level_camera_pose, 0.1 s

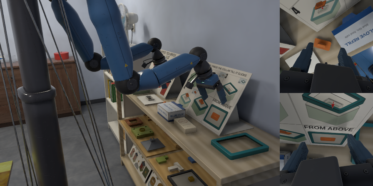R 319 372 1044, 39 91 17, 55 -9 -83, 94. L 130 364 1297, 27 96 10, -41 21 -89, 60. Base. Camera 520, -1 30 95, 100 4 0
R580593511539591517555491417094 L532591574527596510459521411060 B500500500

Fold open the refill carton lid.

L535594567530595511484516403060
